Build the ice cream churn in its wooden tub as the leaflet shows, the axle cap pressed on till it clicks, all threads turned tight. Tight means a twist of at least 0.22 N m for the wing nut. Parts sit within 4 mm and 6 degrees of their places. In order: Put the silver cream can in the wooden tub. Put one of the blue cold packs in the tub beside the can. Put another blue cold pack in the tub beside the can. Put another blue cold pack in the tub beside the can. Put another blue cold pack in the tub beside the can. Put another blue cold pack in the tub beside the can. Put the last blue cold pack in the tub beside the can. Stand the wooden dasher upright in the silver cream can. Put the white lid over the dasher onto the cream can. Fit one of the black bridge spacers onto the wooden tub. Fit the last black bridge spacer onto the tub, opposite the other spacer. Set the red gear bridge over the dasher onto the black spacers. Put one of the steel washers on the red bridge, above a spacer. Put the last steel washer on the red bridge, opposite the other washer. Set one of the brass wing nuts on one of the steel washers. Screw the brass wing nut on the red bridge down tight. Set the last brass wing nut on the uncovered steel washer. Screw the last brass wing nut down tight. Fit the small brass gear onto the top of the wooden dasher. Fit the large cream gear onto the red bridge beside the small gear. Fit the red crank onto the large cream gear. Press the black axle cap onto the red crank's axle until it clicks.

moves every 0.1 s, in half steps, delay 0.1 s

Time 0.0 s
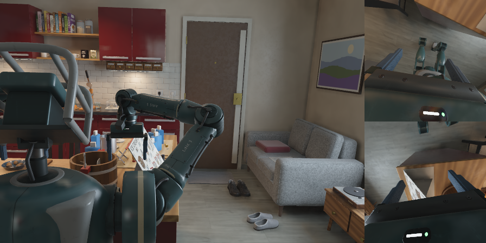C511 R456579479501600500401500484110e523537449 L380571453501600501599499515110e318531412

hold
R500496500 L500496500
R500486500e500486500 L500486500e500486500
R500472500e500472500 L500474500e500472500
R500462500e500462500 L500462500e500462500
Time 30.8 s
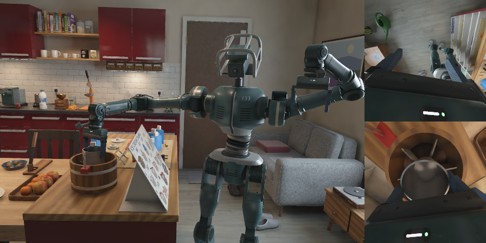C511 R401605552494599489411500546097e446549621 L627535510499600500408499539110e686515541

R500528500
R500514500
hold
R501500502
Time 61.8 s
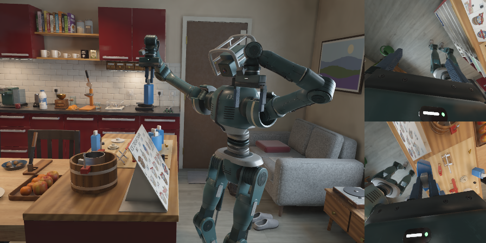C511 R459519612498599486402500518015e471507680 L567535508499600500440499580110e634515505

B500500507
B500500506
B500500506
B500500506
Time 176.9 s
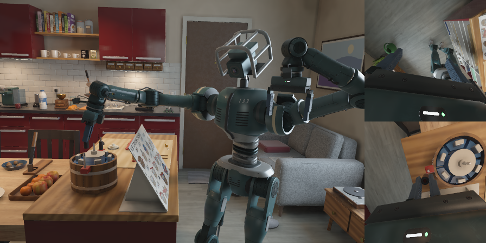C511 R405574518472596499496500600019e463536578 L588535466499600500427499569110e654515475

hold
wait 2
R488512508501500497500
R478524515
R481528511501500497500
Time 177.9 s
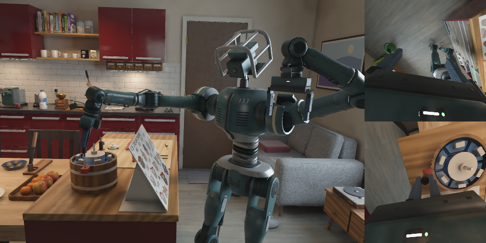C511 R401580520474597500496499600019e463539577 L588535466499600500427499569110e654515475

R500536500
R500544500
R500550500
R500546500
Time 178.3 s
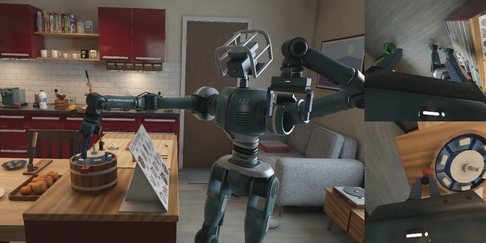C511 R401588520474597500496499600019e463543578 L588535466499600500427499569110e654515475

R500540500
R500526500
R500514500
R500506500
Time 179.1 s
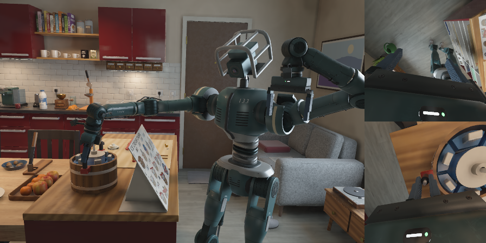C511 R401597520474597500496499600019e462547579 L588535466499600500427499569110e654515475

hold
hold
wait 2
R500476500
R499450503
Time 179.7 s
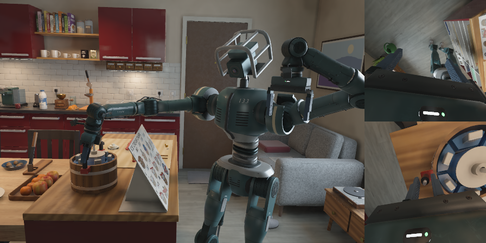C511 R401597520474597500496499600029e462547579 L588535466499600500427499569110e654515475

R502428514
R505424533499500498500
R506446565
R508474593501500497531
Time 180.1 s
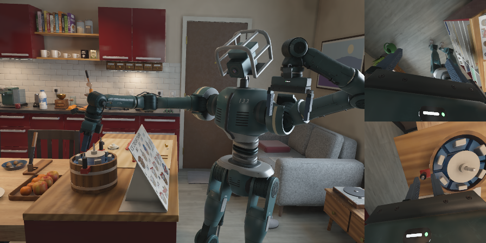C511 R402581525474597499496500600029e458541589 L588535466499600500427499569110e654515475

R508498607
R511508608500500496500
R512514607
R511516608500500496500
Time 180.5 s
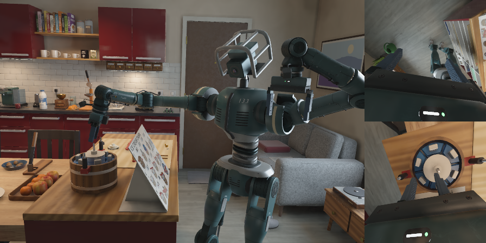C511 R404581548476597499496500600054e454544615 L588535466499600500427499569110e654515475

R511516608
R510516606501502497500
R510516606501502497500
R511514608500500496500
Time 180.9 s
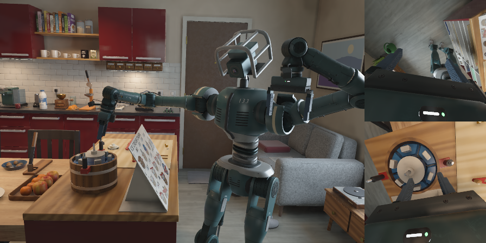C511 R407584571477597500497500600060e458546637 L588535466499600500427499569110e654515475

R510514606
R510514606
R510514606501500497500
R510512606501502497500
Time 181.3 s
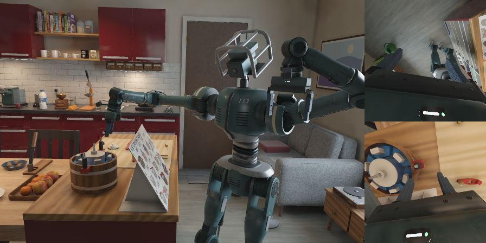C511 R409587595478598499497500600060e467545656 L588535466499600500427499569110e654515475

R510512606
R509514608501500497500
R510514606
R510514606501500497500e552492551
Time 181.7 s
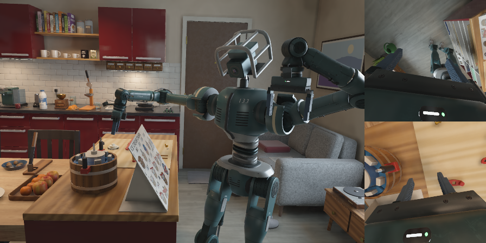C511 R411589615480598500497500600060e475543667 L588535466499600500427499569110e654515475

R510512606e552498544
R511512608499502498500
R511514608501502497500
R510514606
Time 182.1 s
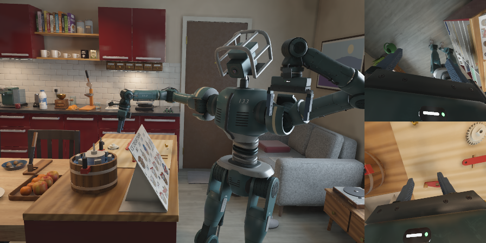C511 R413592638481598499497500600060e488542677 L588535466499600500427499569110e654515475

R508514607501500497500
R510514606e536504521
R510512606
R510514606
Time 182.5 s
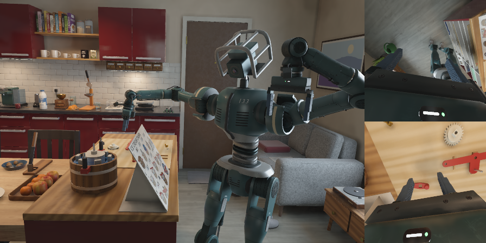C511 R416595661483599500497500600060e497541683 L588535466499600500427499569110e654515475

R511516608501502497500
R510518606
R509522604501500497500e505510502
R511528603e496516500
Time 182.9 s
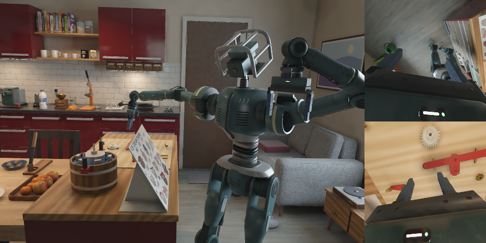C511 R418599687485599499498501600060e501541685 L588535466499600500427499569110e655515475

R510536601502500499500e488516497
R508544593e481516493
R506552574502500499500e475520490 Le500500500
R505554553e476524487
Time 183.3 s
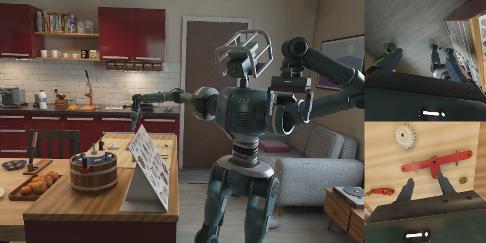C511 R420607706485599499498501600060e499544684 L588535466499600500427499569110e654515475

R502542528
R501528511
R501514502502502499500
hold
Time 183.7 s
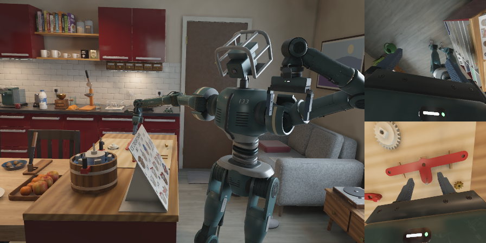C511 R421617714486599499498501600060e495548682 L588535466499600500427499569110e654515475

hold
hold
hold
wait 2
R504514498
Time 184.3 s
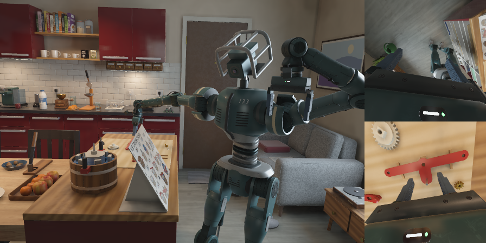C511 R421617714486599500499500600060e495548682 L588535466499600500427499569110e654515475

R507530497
R505536497
R502536499
R500538500
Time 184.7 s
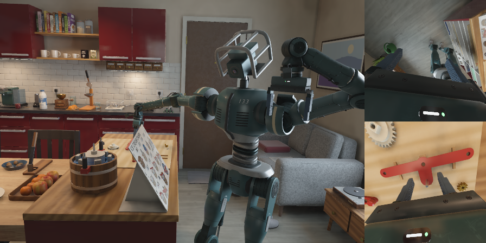C511 R422623713486599500499500600060e495550682 L588535466499600500427499569110e654515475

R500538500
R500538500
R500536500
R500530500
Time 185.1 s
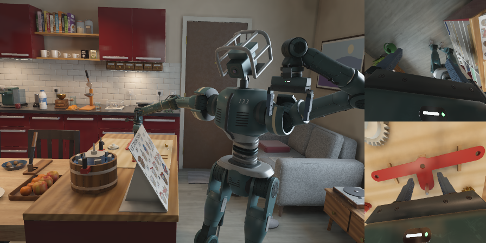C511 R422632713486599500499500600060e493553680 L588535466499600500427499569110e654515475

R500520500
R498510501
hold
hold
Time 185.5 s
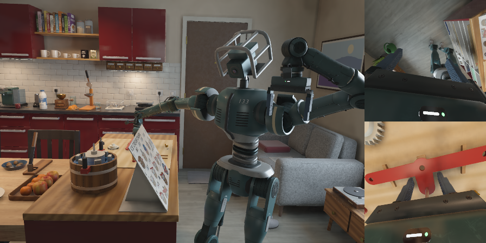C511 R422635713486599500499500600060e491556679 L588535466499600500427499569110e654515475

hold
R502500499501500502468
hold
hold
hold
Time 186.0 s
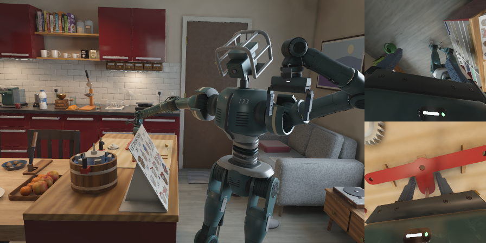C511 R422635713486599500499500600048e492555679 L588535466499600500427499569110e654515475

hold
hold
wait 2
R499476498
R499450494499500498500e517482512
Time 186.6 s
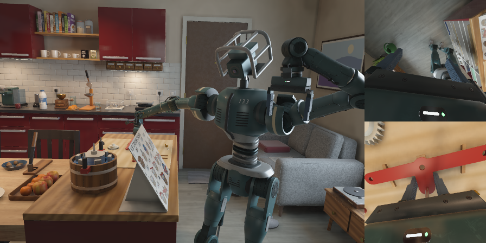C511 R422635713486599500499500600041e492555679 L588535466499600500427499569110e654515475

R500426480e528468518
R498412463e534458521
R494410441
R493420424
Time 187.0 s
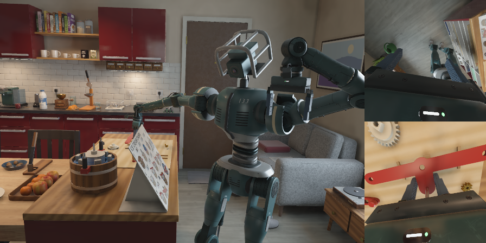C511 R422618707486599501499499600041e499546684 L588535466499600500427499569110e654515475

R492432413498498501500
R492442409
R492450402e503492501
R492456398e496492497
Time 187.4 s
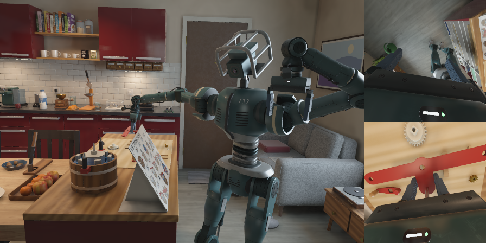C511 R420604688486599501498499600041e502541685 L588535466499600500427499569110e654515475

R491460396e486492493
R493464395e482494491
R492466393e474500488
R492470393497498499500
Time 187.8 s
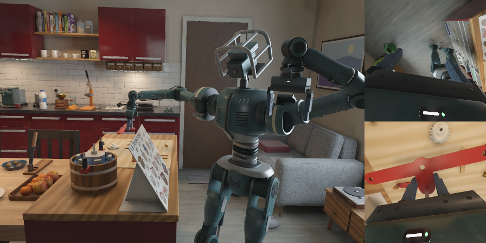C511 R418596669486599501498499600041e499540684 L588535466499600500427499569110e654515475

R492472393
R494476392
R491476392
R491478392
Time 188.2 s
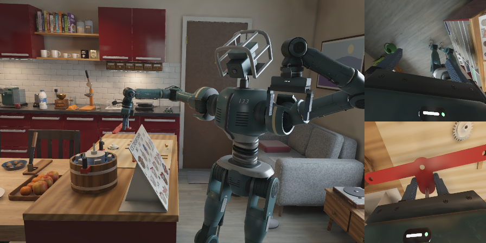C511 R417590646487599500498500600041e491540679 L588535466499600500427499569110e654515475

R494478392
R494478392
R491478392498498501500
R491480392
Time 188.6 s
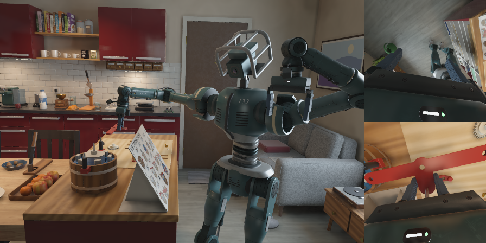C511 R415586622487599500497499600041e479542670 L588535466499600500427499569110e654515475

R494480392
R494478392
R492478393e451502419 Le500498500
R492480393e455496417
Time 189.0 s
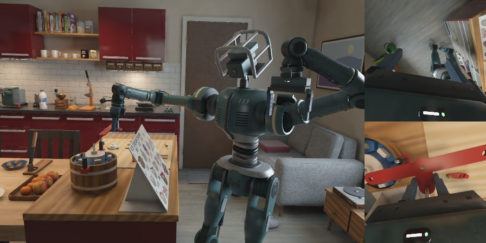C511 R413582599486599500497500600041e466546655 L588535466499600500427499569110e654515475

R491478392
R493480391
R493484391
R495492394
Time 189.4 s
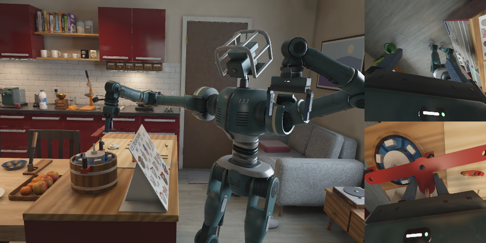C511 R411577572487599500497500600041e456545630 L588535466499600500427499569110e654515475

R494506408499498503500
R495518427
R498524457
R499522483
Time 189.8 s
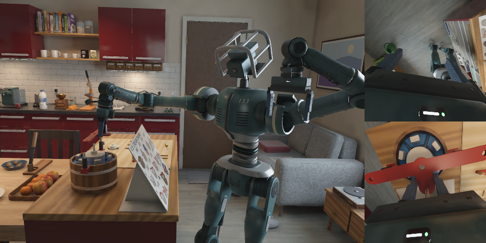C511 R409579554486599500496500600041e454545615 L588535466499600500427499569110e654515475

R498514496
hold
hold
hold
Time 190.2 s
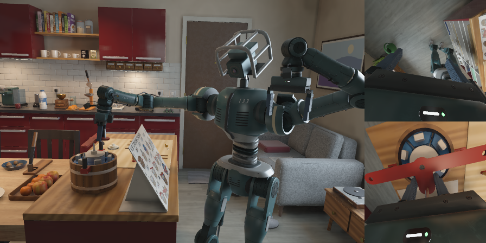C511 R409582552486599499496500600041e454546615 L588535466499600500427499569110e654515475

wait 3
R498510501503500501500
R496522502505502502500
R496522502
R500514500
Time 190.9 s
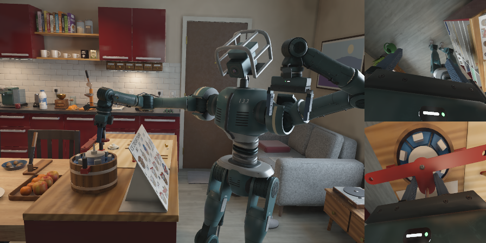C511 R409585553486599501497498600041e454547615 L588535466499600500427499569110e654515475

R502510499
R502510499
R500510500
R501510502
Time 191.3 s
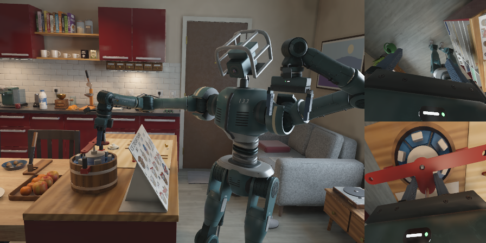C511 R409588553485599502497498600041e454548615 L588535466499600500427499569110e654515475

R501510502
R500510500
R500510500
R500510500
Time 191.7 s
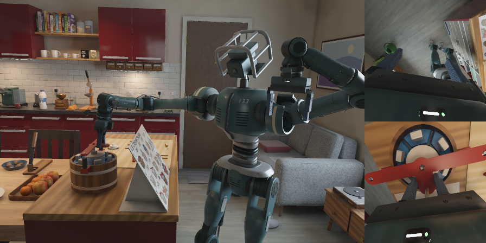C511 R409590553485599502497498600041e454549615 L588535466499600500427499569110e654515475

R501510502
R501508502
R501504502
hold
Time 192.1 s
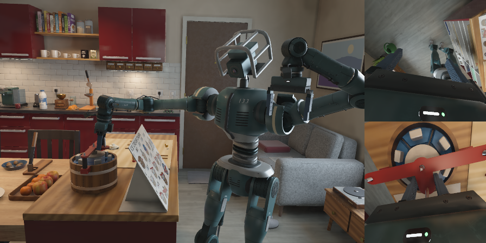C511 R409593553485599502497498600041e454550616 L588535466499600500427499569110e654515475

hold
R501500502502500499510
R501500502502500499509
hold
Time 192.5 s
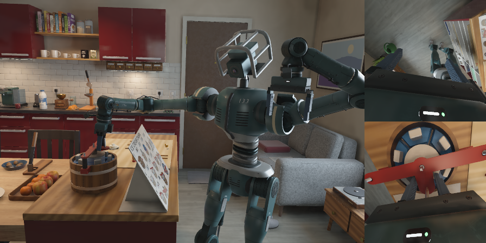C511 R409593553486599502497497600048e454550616 L588535466499600500427499569110e654515475

hold
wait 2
R499476498
R499448498
R502420499
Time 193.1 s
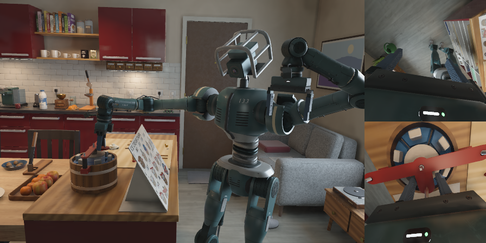C511 R409591553486599502497497600050e454549615 L588535466499600500427499569110e654515475

R502404499
R500404500
R500418500
R500444500
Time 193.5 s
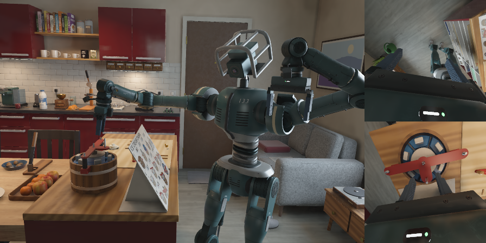C511 R409570553486599502497498600050e454540611 L588535466499600500427499569110e654515475

R500466500
R500486500
hold
hold
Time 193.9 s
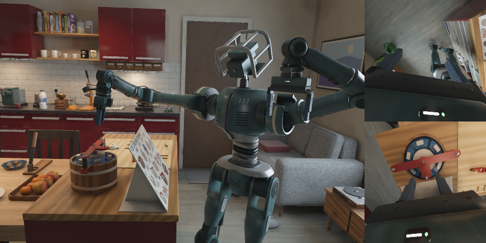C511 R409563553486599502497497600050e454538610 L588535466499600500427499569110e654515475

hold
B496502500
B487505500
B480508500
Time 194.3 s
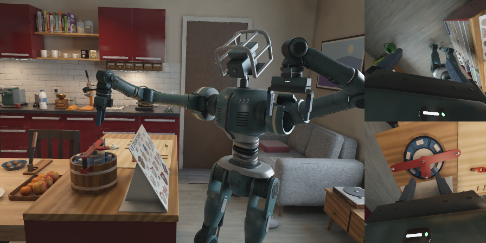C511 R410564553486599502497497600050e457538611 L589535467499600500427499569110e657515476

B480508500
hold
B495499501
B493493504
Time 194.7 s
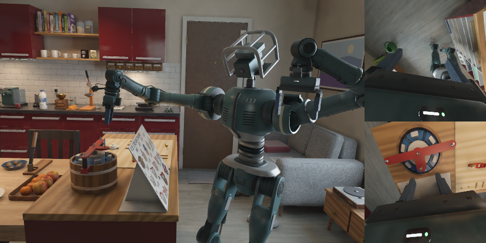C511 R417563556485599502497497600050e462538613 L597535470499600500427499569110e662515479

B487489507
B481485510
R502496504 B475481513
B470477515
